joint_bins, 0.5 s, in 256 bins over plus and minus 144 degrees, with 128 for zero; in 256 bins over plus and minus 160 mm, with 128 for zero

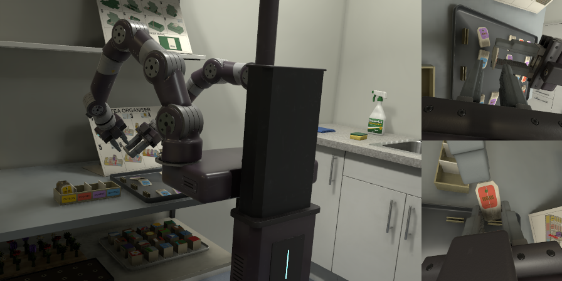R joints -18 35 39 63 74 45 -149, 526 123 135, 11 75 -65, 92 17 36, 29. L joints 18 24 22 104 73 45 104, 496 171 172, 37 -59 -71, -7 -79 61, 28. Torso joints 694. Base. Camera -887 774 475, 79 -58 -18, -58 -81 5

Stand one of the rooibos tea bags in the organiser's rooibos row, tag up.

128 128 128 128 128 128 128 74 127 128 128 127 129 128 127 75 128 128 128 128
